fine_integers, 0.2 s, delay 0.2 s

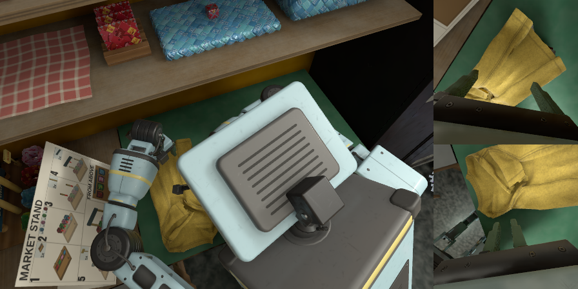R 380 61 138, 3 6 -100, 92 -40 1, 22. L 593 83 146, 4 0 -100, 8 -100 0, 110. Base. Camera 127 216 980, 40 -33 -86, -70 -72 -4
37955,6060,13754,-25951,-17085,-943,2191,59278,8328,14569,-31352,-1273,-602,11000,0,0,0

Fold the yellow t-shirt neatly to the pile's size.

37967,6050,13750,-25947,-17061,-942,2191,62261,5451,13418,-31307,2976,-816,11000,-2,4,2
